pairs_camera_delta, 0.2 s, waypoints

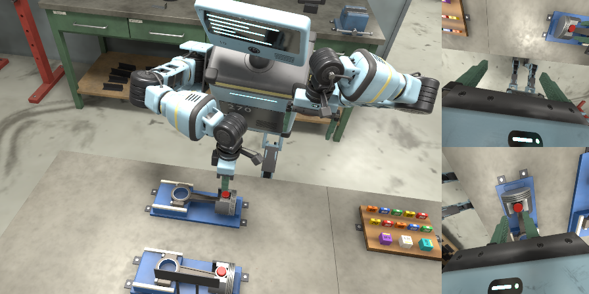R 15 104 1017, -5 71 70, -14 69 -71, 31. L 245 -46 960, -5 72 70, -97 -20 14, 110. Base. Camera 1774, 5 -72 -70

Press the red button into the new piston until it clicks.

R: position x=+10 y=-72 z=-21 rotation rx=+0.0 ry=-0.2 rz=-0.3 grip=+49 | L: position x=+0 y=+0 z=+0 | base forward=+0 left=+1 turn_left=+0.0
